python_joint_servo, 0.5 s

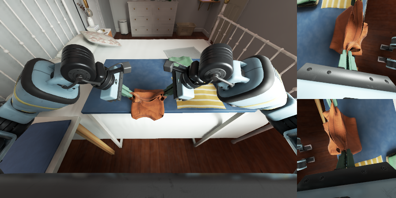R joints 98 37 -57 121 -111 86 -18, 497 -76 916, 32 41 -85, 94 -2 34, 4. L joints 95 36 -53 122 -111 88 -20, 492 83 914, 31 -41 -86, -94 0 -34, 4. Torso joints 336. Base. Head 0 52. Camera 212 0 1230, 62 0 -78, 0 -100 0
right.servo_j([1.710, 0.638, -1.000, 2.119, -1.939, 1.498, -0.313])
right.gripper.move(0.004)
left.servo_j([1.652, 0.632, -0.932, 2.132, -1.942, 1.544, -0.356])
left.gripper.move(0.004)
torso.move(0.336)
base.move(0.000, 0.000, 0.000)
head.move(0.000, 0.899)

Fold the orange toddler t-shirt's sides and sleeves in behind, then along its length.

right.servo_j([1.741, 0.606, -0.977, 2.018, -1.823, 1.536, -0.341])
left.servo_j([1.696, 0.592, -0.915, 2.022, -1.827, 1.597, -0.377])
